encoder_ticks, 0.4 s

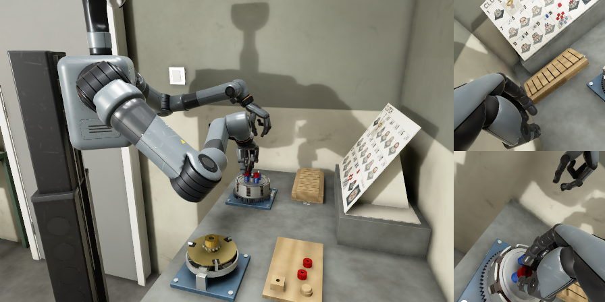R joints 37 35 -57 114 37 -65 22, 498 39 126, 0 -1 -100, 61 79 -1, 18, tips 17 31 123, 25 65 124, 6 65 124, -13 40 60. L joints 29 54 -23 104 60 -68 4, 625 255 204, 0 1 -100, -86 51 0, 13, tips 17 -32 124, 25 -62 124, 6 -61 124, -13 -40 66. Torso joints 715. Base. Camera 194 -963 524, 22 93 -30, 97 -23 -1
2468,2445,1400,3348,2471,1311,2294,18,17,31,123,25,65,124,6,65,124,-13,40,60,2380,2665,1784,3232,2730,1275,2094,13,17,-32,124,25,-62,124,6,-61,124,-13,-40,66,715,0,0,2048

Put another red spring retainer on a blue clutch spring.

2630,2438,1411,3154,3029,1271,1542,19,17,31,123,25,65,124,6,65,124,-13,40,64,2379,2664,1784,3231,2730,1276,2093,13,17,-32,124,25,-62,124,6,-61,124,-13,-40,66,715,0,0,2048
